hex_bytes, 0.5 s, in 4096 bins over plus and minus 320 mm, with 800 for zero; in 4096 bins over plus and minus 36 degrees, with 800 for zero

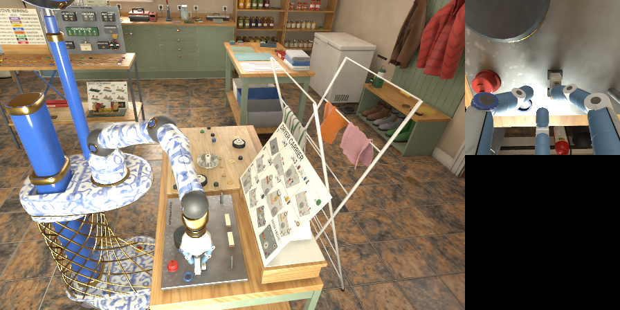R -81 789 560, 0 100 0, 92 0 -39, 27, tips 0 -22 146, 19 11 146, -19 11 146. Base. Camera 837, 2 56 83, 100 -4 0

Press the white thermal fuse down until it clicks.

8038028457F08037FDCAA80080080081480D80D800800800800800800
